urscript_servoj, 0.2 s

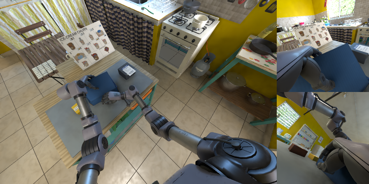R joints 26 -7 64 88 -69 -86, 579 56 50, 20 81 -55, 24 50 83, 12, tips 15 34 124, 22 60 125, 5 60 126, -12 61 121, -31 61 109. L joints 44 -13 67 15 -68 6, 718 51 143, 3 -47 -88, -99 13 -11, 84, tips 22 -2 124, 26 -104 124, 5 -97 125, -14 -86 121, -37 -89 109. Torso joints 491. Base. Camera 217 -33 726, 41 -24 -88, -51 -86 0
servoj([0.4570, -0.1178, 1.1130, 1.5288, -1.2124, -1.4923]) # right
rq_move(224) # right
set_thumb([0.015, 0.034, 0.124]) # right
set_index([0.022, 0.060, 0.125]) # right
set_middle([0.005, 0.060, 0.126]) # right
set_ring([-0.012, 0.061, 0.121]) # right
set_little([-0.031, 0.061, 0.109]) # right
servoj([0.7721, -0.2229, 1.1666, 0.2698, -1.1826, 0.1042]) # left
rq_move(33) # left
set_thumb([0.022, -0.002, 0.124]) # left
set_index([0.026, -0.104, 0.124]) # left
set_middle([0.005, -0.097, 0.125]) # left
set_ring([-0.014, -0.086, 0.121]) # left
set_little([-0.037, -0.089, 0.109]) # left
set_torso([0.491])
set_base([0.000, 0.000, 0.0000])

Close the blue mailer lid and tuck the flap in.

servoj([0.4415, -0.1187, 1.1371, 1.5226, -1.2143, -1.4798]) # right
set_thumb([0.015, 0.033, 0.124]) # right
set_index([0.021, 0.061, 0.125]) # right
set_ring([-0.012, 0.061, 0.122]) # right
servoj([0.7798, -0.2174, 1.0805, 0.2734, -1.1477, 0.1261]) # left
rq_move(74) # left
set_thumb([0.013, -0.009, 0.124]) # left
set_index([0.026, -0.100, 0.126]) # left
set_middle([0.005, -0.096, 0.125]) # left
set_ring([-0.014, -0.085, 0.121]) # left
set_little([-0.036, -0.087, 0.109]) # left
set_torso([0.490])
